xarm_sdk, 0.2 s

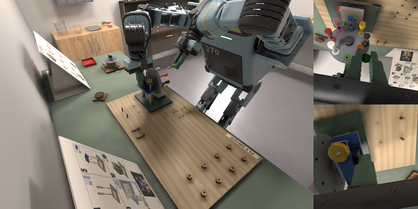R 587 -37 135, 0 0 -100, 100 1 0, 0. L 421 4 190, 68 3 -74, 4 100 9, 14. Base. Camera 856 522 522, -41 -65 -64, -83 55 -3
right.set_servo_cartesian([586.9, -37.4, 134.8, 179.7, -0.1, 90.6])
right.set_gripper_position(0)
left.set_servo_cartesian([421.1, 4.0, 189.6, 173.4, 42.2, 173.0])
left.set_gripper_position(112)
base.move(0.0, 0.0, 0.0)

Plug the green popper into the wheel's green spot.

right.set_servo_cartesian([586.4, -37.5, 135.0, 179.8, -0.1, 90.6])
left.set_servo_cartesian([427.2, -28.7, 179.3, 178.7, 44.4, 178.2])
left.set_gripper_position(4)
base.move(0.1, 0.0, 0.0)
